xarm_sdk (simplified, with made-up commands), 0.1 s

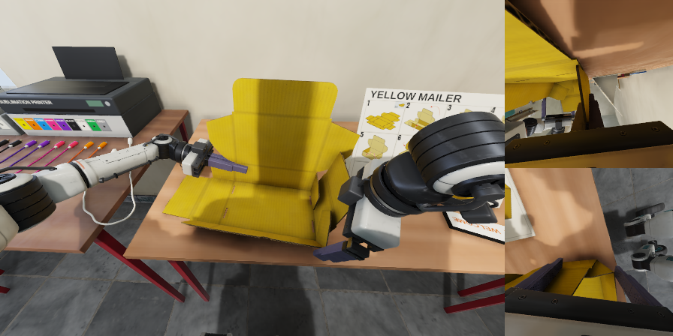R 351 -162 70, 26 9 -96, -87 46 -19, 127. L 536 44 67, -13 -98 -18, 99 -13 0, 3. Base. Camera 153 3 415, 74 3 -67, 4 -100 0
right.set_servo_cartesian([351.1, -161.6, 69.7, -168.9, 11.6, -115.5])
right.set_gripper_position(840)
left.set_servo_cartesian([535.5, 44.4, 66.6, 179.7, 79.9, 82.0])
left.set_gripper_position(17)
base.move(0.0, 0.0, 0.0)

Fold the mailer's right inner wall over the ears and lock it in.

right.set_servo_cartesian([365.0, -157.5, 76.9, -168.9, 11.9, -123.5])
right.set_gripper_position(621)
left.set_servo_cartesian([535.4, 44.6, 63.2, 178.7, 80.0, 81.1])
left.set_gripper_position(0)
